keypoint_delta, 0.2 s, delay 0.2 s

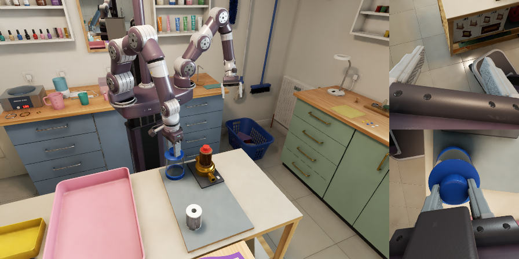R -86 620 792, 3 100 2, 64 0 -77, 44. L 235 545 1237, 5 77 -64, -99 10 4, 94. Base. Camera 1654, 1 54 84, 100 -1 0

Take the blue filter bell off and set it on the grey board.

R500500500490500512511500487 L500500500500499500500499500 B500500500
